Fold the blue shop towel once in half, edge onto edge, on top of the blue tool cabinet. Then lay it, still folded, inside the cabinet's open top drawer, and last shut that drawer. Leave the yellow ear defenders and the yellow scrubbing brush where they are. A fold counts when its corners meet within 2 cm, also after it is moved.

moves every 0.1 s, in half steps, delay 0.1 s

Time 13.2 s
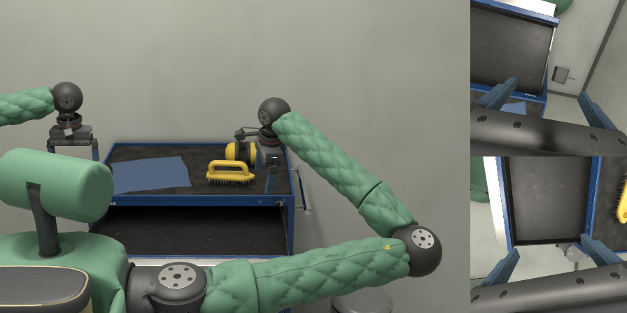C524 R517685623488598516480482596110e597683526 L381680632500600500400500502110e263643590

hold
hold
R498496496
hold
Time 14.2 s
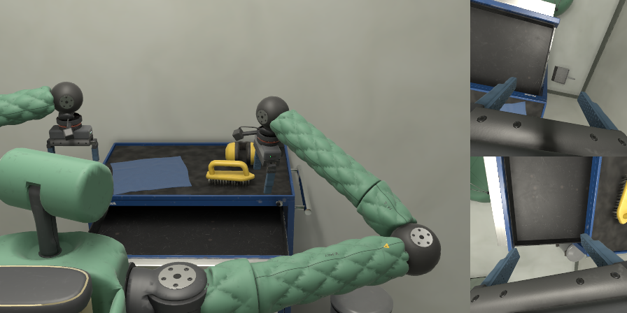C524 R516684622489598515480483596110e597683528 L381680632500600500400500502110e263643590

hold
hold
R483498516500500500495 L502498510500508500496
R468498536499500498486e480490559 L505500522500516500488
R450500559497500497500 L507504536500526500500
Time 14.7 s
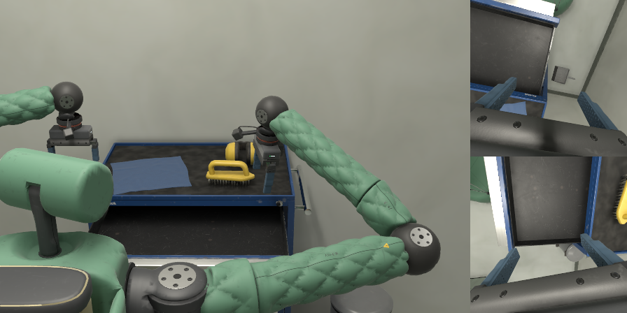C524 R515684623489598516480483596110e596682529 L381680633500600500400500504106e264643590

R438500573497500497488 L509506546500534500490
R432502580496500495500 L513506553502540499500
R432498580496500495490 L515506559502544499490
R432498578497502497500 L516504561500546500500
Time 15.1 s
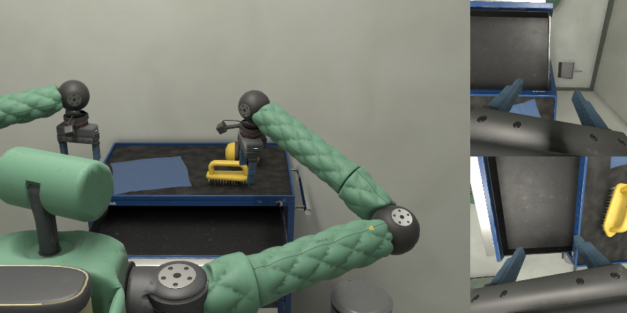C524 R503685638491599512480486597088e589680549 L384681643500600500404500527088e268646595

R430498579497502497491e438490602 L517506563500546500490
R431500581496500495500e432490600 L516506561502546499500
R431498581496500495491e428482595 L514506562502546499490
R429500582497500497500e430468583 L515506563502546499500
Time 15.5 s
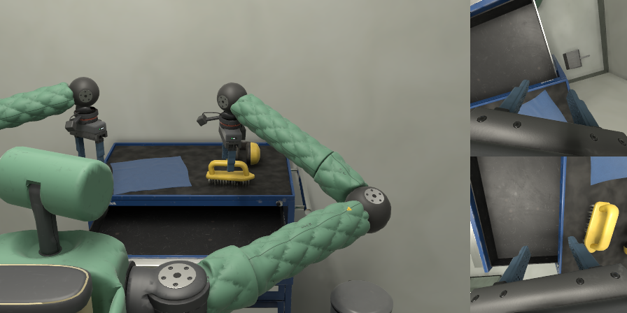C524 R490685655494599509480490598069e577678569 L387683656500600500418500557068e275650602

R432498580498502496491e427464578 L517506563502546499490
R433498580498502496500e420478581 L516506561502546499500
R432500580497500497491e411490585 L516506561500546500491
R431500581497500497500e409476577 L517506563500546500500
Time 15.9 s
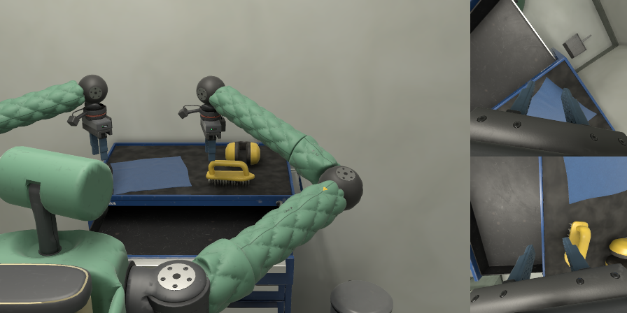C524 R475686673496600505481494598051e562671585 L391685670500600500441500581048e283653608

R431500583497500497492e406460570 L516506561502544499494
R434498577498500496500e405468566 L511504550502538499500
R440498568498500496496e406486563 L508500538503530501497
R454496553498500496500 L508500527503522501500
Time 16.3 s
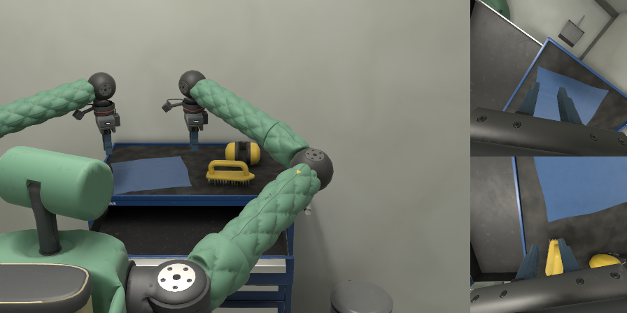C524 R462687690499600502481498598034e545664598 L394687683500600499469501595033e292656612

R469496538 L504500520502516499500
R486496517
L500498500
hold
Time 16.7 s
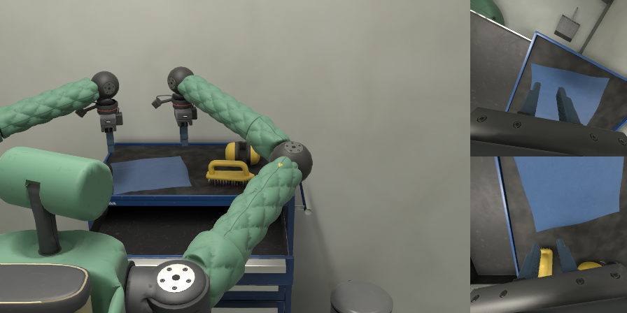C524 R454687699500600500481500598030e534663605 L395687688500600500481500598030e295657614

L501496497
hold
R497498499 L499498498
R497498499
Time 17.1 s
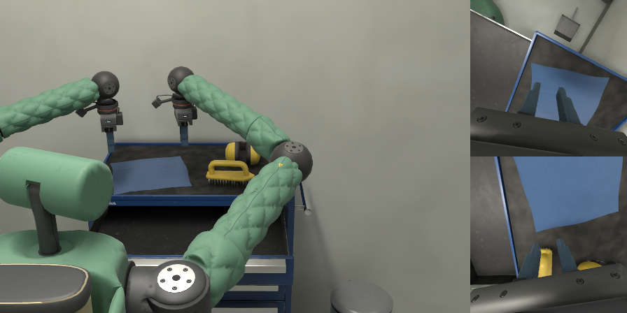C524 R455687699500600501480499598030e534663605 L396687688500600500480500598030e295657614

R497498499 L498496495
L498494495
hold
hold
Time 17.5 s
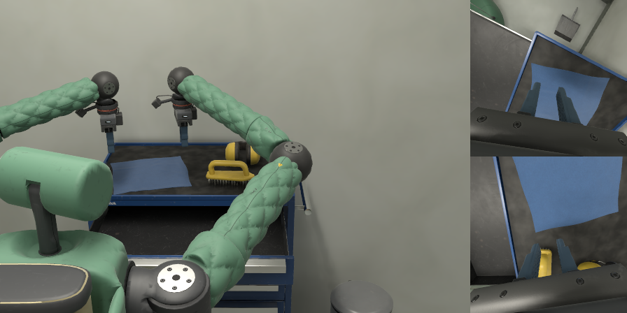C524 R454687700500600501481499598030e534663605 L396687688500600500480500598030e295657614

hold
R501516488 L502518490e507512506
R504538479500498500500 L504540479500498500495
R506564469500496500500 L508562468503498501500
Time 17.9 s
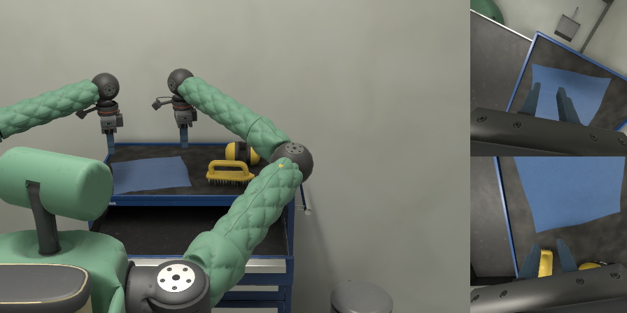C524 R455690698500600501480499598030e535663605 L396690686500600500480500598030e295657614

R507578462501496502500e529548492 L511576460503496501492
R506582460503496501500e530546489 L513582459503496501500
R507580462503496501500e529546487 L511582460503496501500
R503570472500496500500 L509570470502496499500
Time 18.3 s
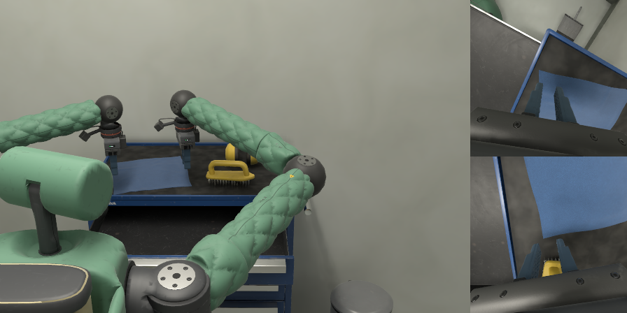C524 R456706691500600502477498597030e543671601 L399706679499600502478498597022e291663614

R502558484 L504560483
R498542495 L499542494
R497528497 L497530497e507516506
R498520496 L497520497e510514507
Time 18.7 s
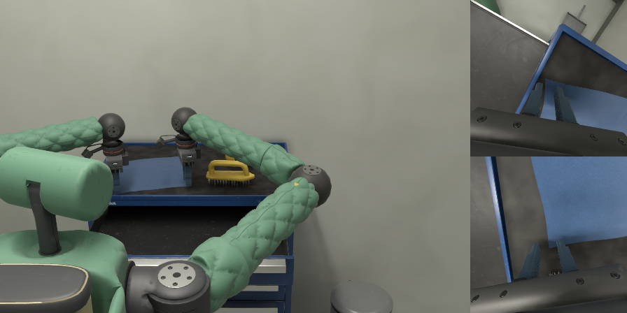C524 R457718689500600502476498597030e547678599 L400718676499600503476497597022e289670614

R500514496 L498514496
R498508496 L499508498
L499502498
hold
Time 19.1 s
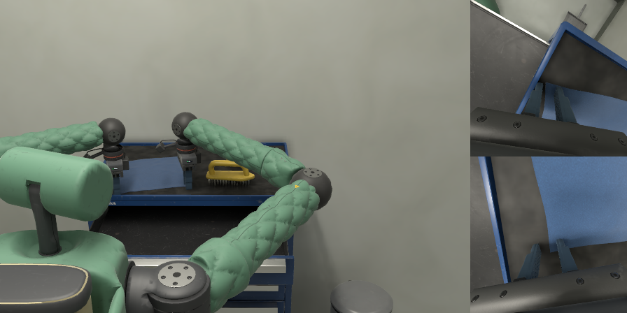C524 R457721688500600502476498597030e547680599 L399721676499600503476497597022e288671614

hold
R497500499 L497500499
R499502498 L497502499
R499502498
L499504498
R497504499
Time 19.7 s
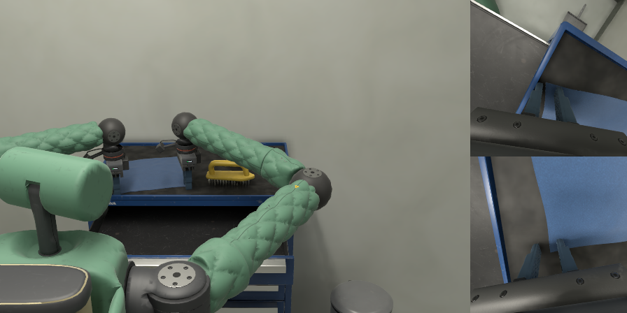C524 R457721688500600502476498597029e547680599 L400721676499600503476497597022e288671614

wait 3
R497502499
R497502503 L497502499
R496502506500500500492 L496502502500500500496
R497502508 L495502504
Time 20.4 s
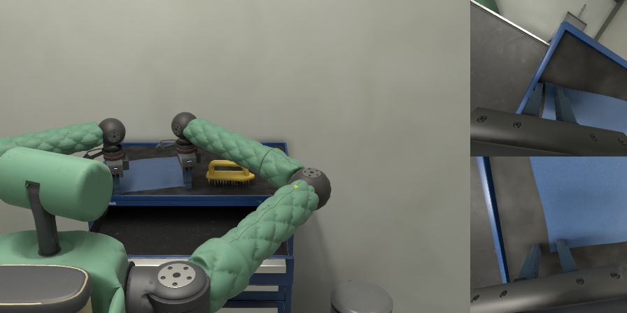C524 R457721689500600502476498597029e547680599 L399721676499600503476497597022e289671614

R497502508500500500484 L496502506500500500491
R496502506 L496504506
R496502506 L497504503
hold
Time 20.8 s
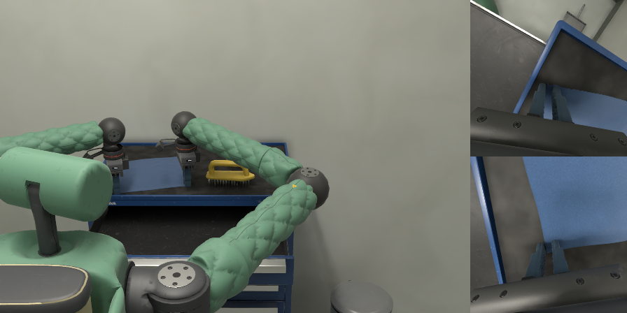C524 R456721691499600502476498597013e545680600 L399721678499600503476497597013e289672614

L498504501
hold
R499502498500500500493 L497504499498500501494
R499502498500500500493 L497504499498500501494
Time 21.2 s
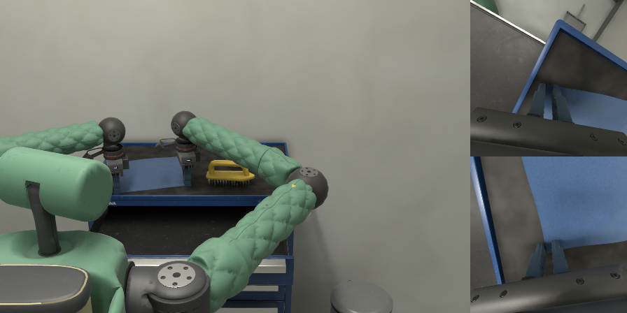C524 R456721691499600502476498597013e545680601 L399721678499600503476497597013e289672615

R499502498500500500493 L497504499500500500494
L497504499500500500495
hold
hold
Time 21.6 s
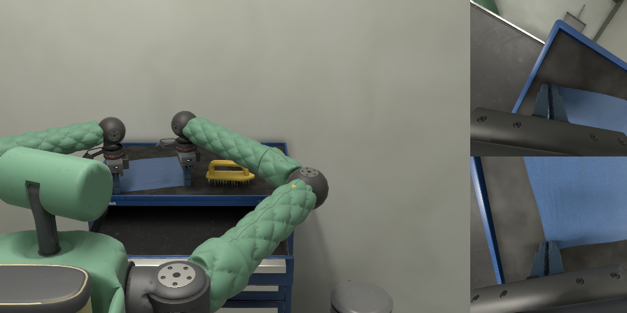C524 R456721691499600502476497597004e545680601 L399721678499600503476497597002e289672615

L498504496
hold
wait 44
R495484509 L494486507
R492466521e468484521 L491466519
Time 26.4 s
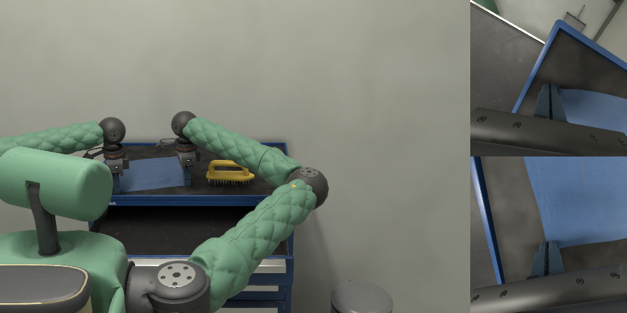C524 R456721692499600502476498597003e545680600 L399721678499600503476497597002e289672615

R489452533500500500495 L490452533499500498500
R487446541502500499500 L487448541
R486448548 L485450546e532486512
R486458543 L487460541e532488512
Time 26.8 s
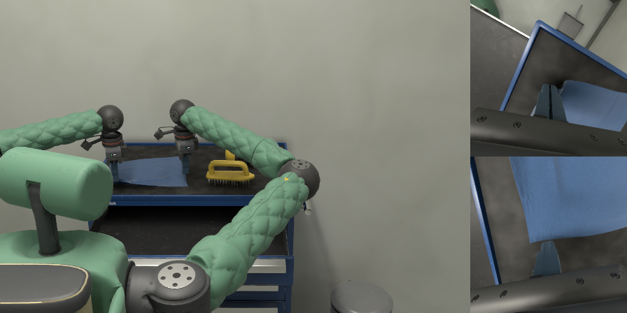C524 R454712700499600502476498597000e539675604 L397712686500600502476498597002e291669615

R493480523 L492478521e525498511
R497494503502500499500 Le514506507
hold
L501498497
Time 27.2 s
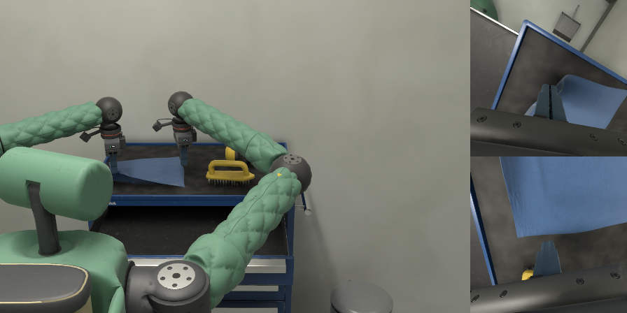C524 R453709704500600503476497597000e534673607 L396709691499600502476498597002e293666615

hold
L499498498
hold
R498496496500500500510
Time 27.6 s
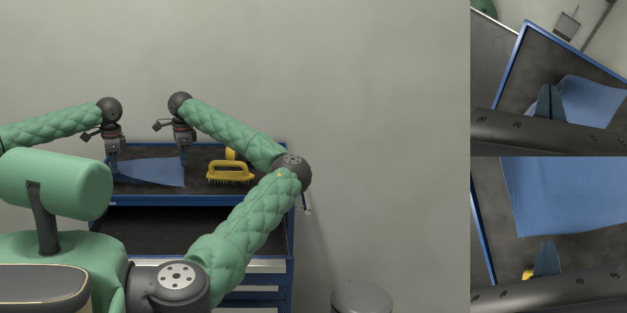C524 R453709704500600503476497597000e534673607 L396709691500600502476498597002e293666615

R497500484500502500500
R494506466500506500522
R491514449500508500500
R490518439498510501504
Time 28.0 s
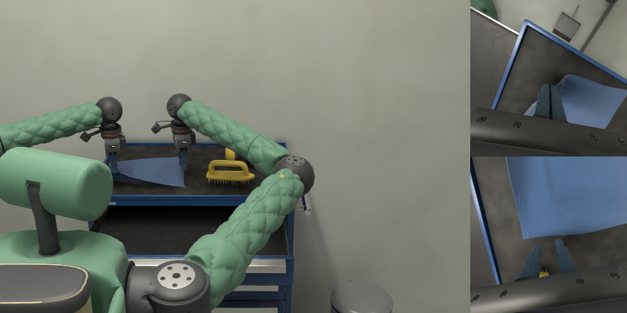C524 R452710700500600503479497598026e536673606 L396709691500600502476498597002e293666615

R491524440498508501500
R494530452498506501500e513522494
R495532469e503518501
R498532481
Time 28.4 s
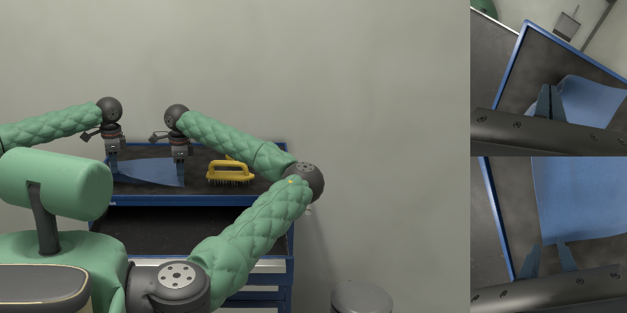C524 R451716689500600502484498599030e542677602 L396708690500600502476498597002e293666615

R500526489
R499522494
R497510499
R497502499
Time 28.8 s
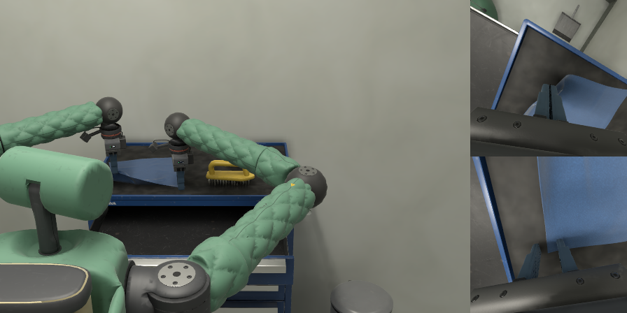C524 R451721688499600502484498599030e544679601 L396709691500600502476498597002e293666615

hold
hold
R497502503
R496502506500500500491
R497502508
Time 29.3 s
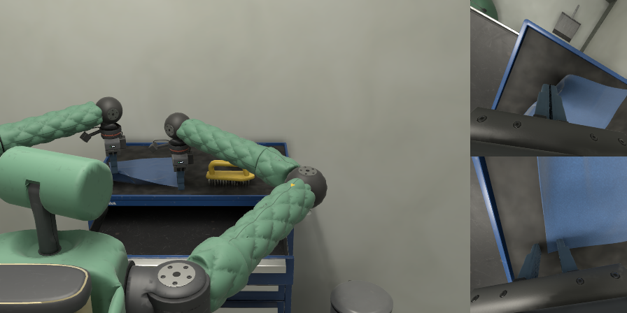C524 R451721688499600502484498599030e544679601 L396709690500600502476498597002e293666615

R497502508499500498491
R497502508
R496502506
hold
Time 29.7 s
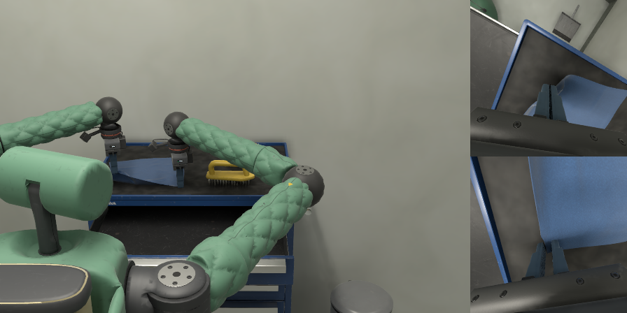C524 R450721690500600502484498599013e542679602 L396709690500600502476498597002e293666615

hold
R500502500498500501494
R500502500498500501494
R499504498500500500495
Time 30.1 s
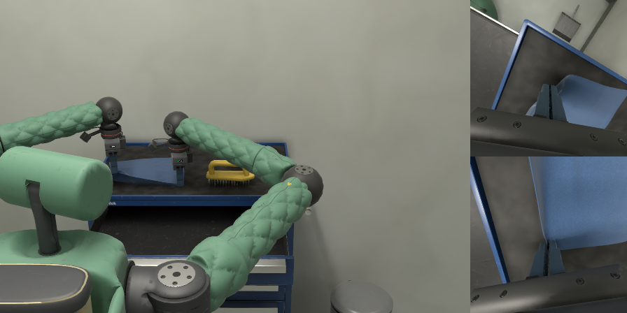C524 R450721691500600502484498599004e542679603 L396709690500600502476498597002e293666615

hold
hold
hold
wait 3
R500486509
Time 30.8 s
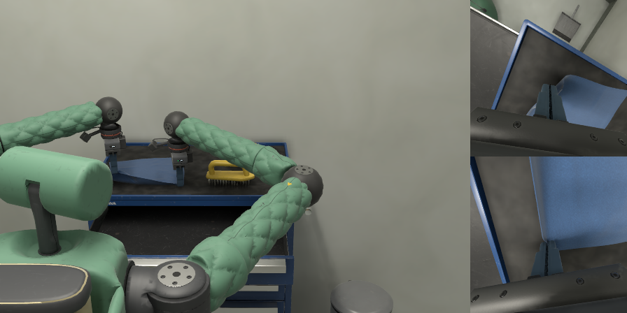C524 R450721691500600502484498599002e542679603 L396709690500600502476498597002e293666615

R500470520
R501458532500498500500
R502454539500496500500e461482521
R505452546 L497494499
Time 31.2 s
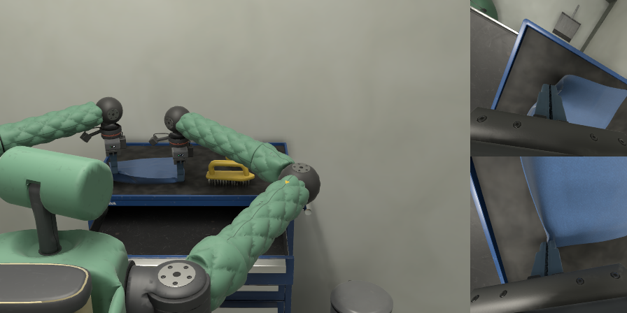C524 R451717695500600502484498599002e539678604 L396709691499600502476498597002e293666615

R503452551500498500500 L496490506
R496454550500496500500 L492480521
R492454552 L489470535
R488458551 L487462545
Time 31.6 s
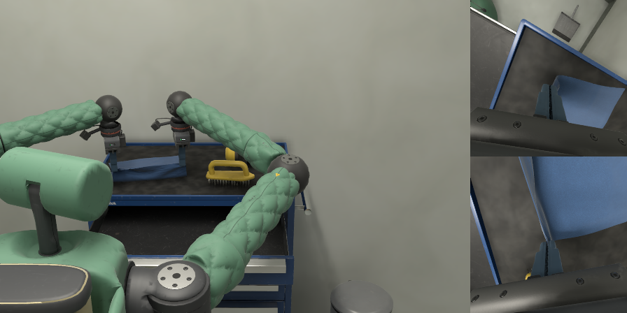C524 R451707706499600501481499598002e531673608 L395707693500600502476498597002e294665616

R484460553501498497500 L486462552498500501500
R480476555501496497500e415488535 L482476558e549498518
R480494559e411496535 L480494563e550506519
R484518557500496500500e414512533 L482516563500500500500e547520518
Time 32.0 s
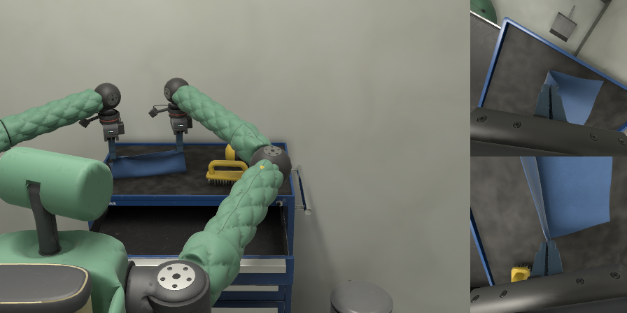C524 R448701717500600500479500598002e519668613 L393701704500600501476499597002e300663618

R484532553e416522533 L484532557e549528522
R485540550 L487540554
R485538546502498499500 L487540550
R487532536502496499500 L489534540
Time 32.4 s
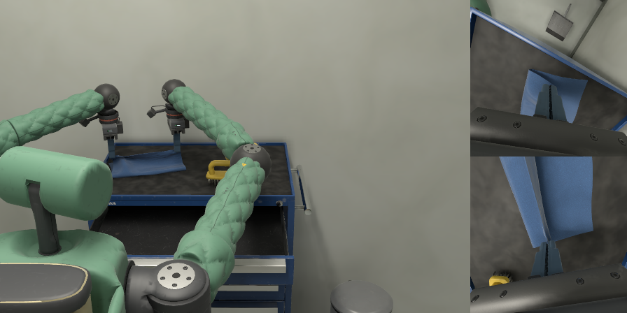C524 R445707729500600500478500597002e506670619 L389707717500600500476500597002e307666620

R492524526 L489524529
R497512512 L493512514
R499502503 L499502503500500500500
hold
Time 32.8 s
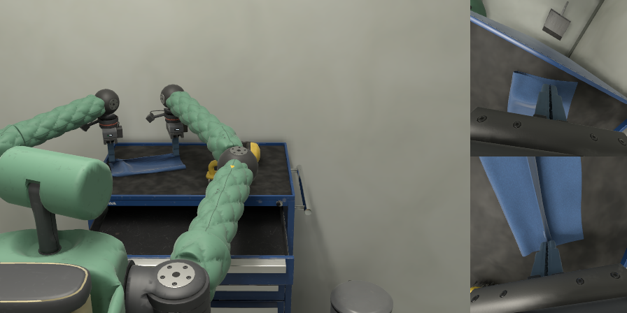C524 R443713736500600500476500597002e498673621 L387713724500600500476500597002e310669622

hold
hold
hold
R500486509503500501500 L497484503
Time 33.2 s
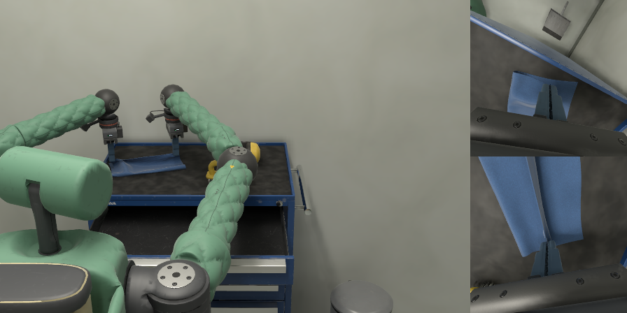C524 R443713736500600500476500597002e498673621 L387713724500600500476500597002e311669622

R501476522504500500500 L495474509
R499482529509500500500 L494484516
R498502529511500500500 L491508519
R498518525509500500500 L493520518
